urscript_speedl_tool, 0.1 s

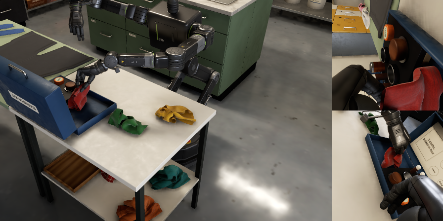R -450 833 1731, 0 100 0, 16 0 -99, 26, tips 15 26 124, 24 67 126, 6 68 125, -10 40 66, -21 39 59. L -397 940 1374, -42 71 -57, 81 2 -58, 0, tips 14 -36 126, 22 -51 126, 7 -49 127, -10 -43 56, -22 -42 51. Base. Camera 1044, 2 61 79, 100 -3 0

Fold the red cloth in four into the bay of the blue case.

speedl(in_tool([0.000, 0.000, 0.000, 0.00, 0.00, 0.00]), a=5) # right
rq_move(185) # right
set_thumb([0.000, 0.000, 0.000]) # right
set_index([0.000, 0.000, 0.000]) # right
set_middle([0.000, 0.000, 0.000]) # right
set_ring([0.000, 0.000, 0.000]) # right
set_little([0.000, 0.000, 0.000]) # right
speedl(in_tool([0.037, 0.059, 0.035, 0.02, 0.01, -0.03]), a=5) # left
rq_move(255) # left
set_thumb([0.000, 0.000, 0.000]) # left
set_index([0.000, 0.000, 0.000]) # left
set_middle([0.000, 0.000, 0.000]) # left
set_ring([0.000, 0.000, 0.000]) # left
set_little([0.000, 0.000, 0.000]) # left
set_base([0.000, 0.000, 0.00])
